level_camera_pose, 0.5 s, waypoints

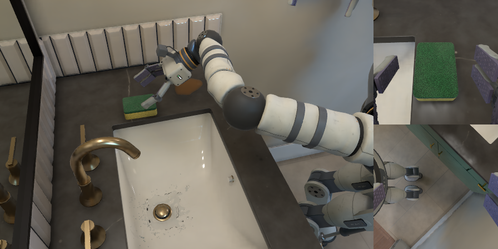R 320 378 717, -19 90 -39, -86 5 51, 120. L -121 605 676, -79 59 -18, -22 0 98, 94. Camera 1475, 0 74 67, 100 0 0
R580595429481590461414505551120 L470651419421559482478500598094

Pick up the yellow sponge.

L466661418421558482478500598089
